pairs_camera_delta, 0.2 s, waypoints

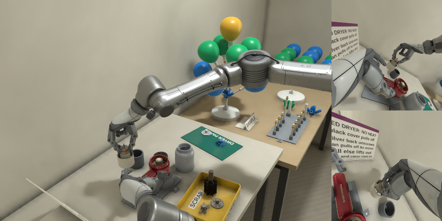R -143 128 1024, 4 88 47, -100 5 -1, 20, tips 16 33 134, 26 69 135, 6 69 135, -11 44 64. L -65 192 896, 28 -12 95, 96 10 -27, 55, tips 11 -2 134, 16 -100 135, 6 -47 80, -11 -44 71. Base. Camera 735, -4 -89 -46

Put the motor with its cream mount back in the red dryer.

R: position x=+68 y=-42 z=-33 rotation rx=-0.9 ry=-11.3 rz=-6.1 grip=-14 thumb thumb_x=+1 thumb_y=+19 thumb_z=-6 index index_x=-1 index_y=-9 index_z=-3 middle middle_x=-1 middle_y=-10 middle_z=-4 ring ring_x=+0 ring_y=+1 ring_z=-3 | L: position x=+1 y=+0 z=+0 rotation rx=-0.3 ry=-0.1 rz=+0.2 grip=+1 thumb thumb_x=+0 thumb_y=+0 thumb_z=+0 index index_x=+0 index_y=+0 index_z=+0 middle middle_x=+0 middle_y=+0 middle_z=-1 ring ring_x=+0 ring_y=+0 ring_z=-1 | base forward=+0 left=+0 turn_left=+0.0
